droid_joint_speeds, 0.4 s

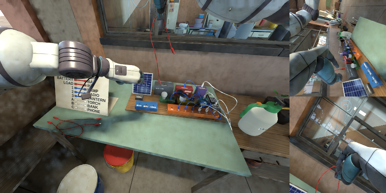R joints 133 27 -76 102 40 -86 70, 833 26 545, 53 0 -85, 85 0 53, 0, tips 24 48 134, 28 64 136, 9 56 79. L joints 149 65 -118 135 56 -27 -6, 642 115 309, 73 -5 -69, -5 99 -12, 11, tips 21 -36 153, 23 -81 155, 9 -54 93. Torso joints 405. Base. Camera 228 10 584, 75 10 -66, 14 -99 0

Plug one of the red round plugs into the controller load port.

[0.01, 0.01, 0.01, 0.02, 0.00, -0.01, 0.01, 1.00, 0.000, 0.000, 0.000, 0.000, 0.000, 0.000, 0.000, 0.000, 0.000, 0.00, 0.00, 0.01, 0.02, -0.02, -0.02, 0.02, 0.90, 0.000, 0.000, 0.000, 0.000, 0.000, 0.000, 0.000, 0.000, 0.000, 0.000, -0.015, 0.006, -0.053]
